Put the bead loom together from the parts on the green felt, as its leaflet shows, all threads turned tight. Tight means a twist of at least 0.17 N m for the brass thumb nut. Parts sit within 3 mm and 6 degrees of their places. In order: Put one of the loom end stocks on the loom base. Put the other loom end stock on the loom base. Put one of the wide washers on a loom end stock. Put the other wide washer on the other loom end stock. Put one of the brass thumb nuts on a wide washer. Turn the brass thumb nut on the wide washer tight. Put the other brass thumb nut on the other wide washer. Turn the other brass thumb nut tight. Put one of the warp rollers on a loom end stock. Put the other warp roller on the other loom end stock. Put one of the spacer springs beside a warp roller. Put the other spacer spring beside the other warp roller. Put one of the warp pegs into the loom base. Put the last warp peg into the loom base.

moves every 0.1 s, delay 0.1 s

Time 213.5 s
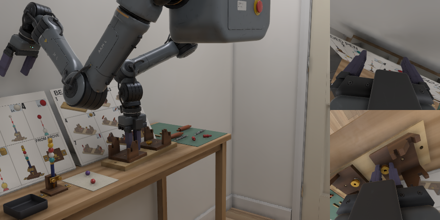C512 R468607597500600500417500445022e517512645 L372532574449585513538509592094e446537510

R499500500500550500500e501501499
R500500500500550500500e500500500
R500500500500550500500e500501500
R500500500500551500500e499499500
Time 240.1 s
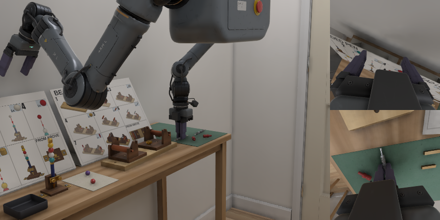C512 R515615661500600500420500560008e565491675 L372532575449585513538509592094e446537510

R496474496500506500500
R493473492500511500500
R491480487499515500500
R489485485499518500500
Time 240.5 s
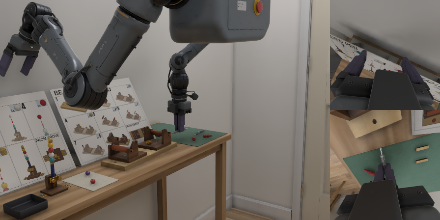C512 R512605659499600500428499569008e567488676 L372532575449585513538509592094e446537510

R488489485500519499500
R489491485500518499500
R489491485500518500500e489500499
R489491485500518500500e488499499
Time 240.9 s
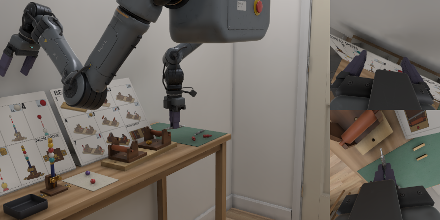C512 R507600652500600500450500587008e564488676 L372532574449585513538509592094e446537510

R488491486500518500500
R489491486500518500500
R489491485500518500500
R489491485500518500500
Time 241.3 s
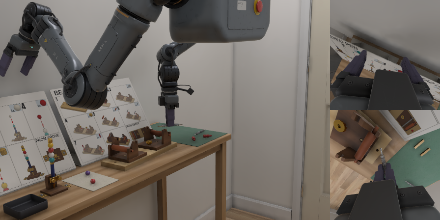C512 R502596646500600500476500597008e559488675 L372532575449585513538509592094e446537510

R489491485500518500500
R489490486499518500500
R488490486499518500500
R489491486500518499500e483499497
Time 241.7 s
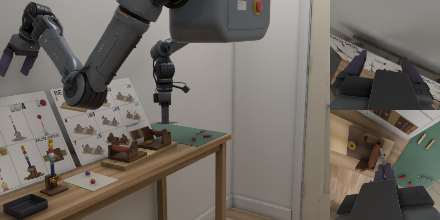C512 R497592639499600500504500600008e554490674 L372532574449585513538509592094e446537510

R488491485500518499500
R488491485500519500500
R489492486500519500500
R489495485500518500500
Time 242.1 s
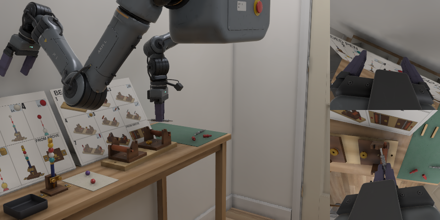C512 R492588633500600500532500595008e547490673 L372532575449585513538509592094e446538510

R489498486500517500500
R492506489500514500500
R495511493500509500500
R497509496500504500500
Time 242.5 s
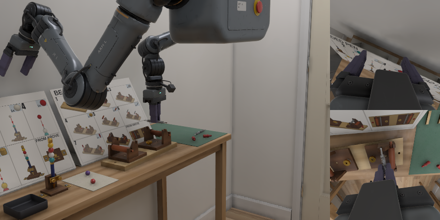C512 R488589627500600500553500585008e542493670 L372532574449585513538509592094e446538510

hold
hold
hold
R500505501
R500510501
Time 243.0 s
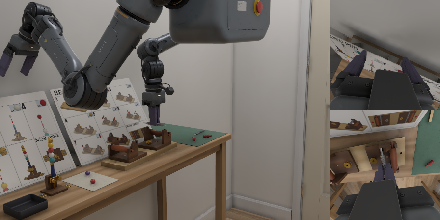C512 R488590627500600500554500584008e540494669 L372532575449585513538509592094e446538510

R500511501500501500500
R500509500
R500508500
R500509501
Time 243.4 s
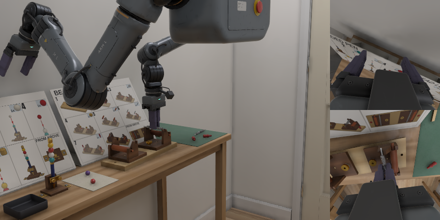C512 R488594627500600500555500583008e540497669 L372532574449585513538509592094e446538510

hold
hold
R500501500500500500510
hold
hold
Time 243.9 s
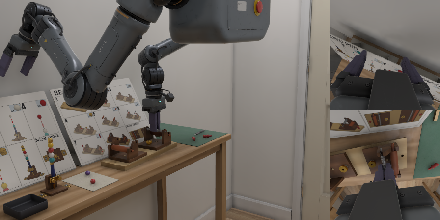C512 R488597627500600500555500584008e541498668 L372532575449585513538509592094e446538510

hold
hold
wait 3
R502488502500498500500e501490504
R505478506500495500505
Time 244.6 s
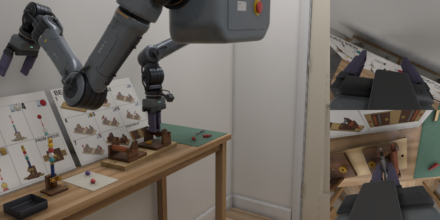C512 R488596627500600500555500584018e541496669 L372532574449585513538509592094e446538510

R510481513500490500500
R516491518500485500500
R519499522500483500500
R519502523500482500500
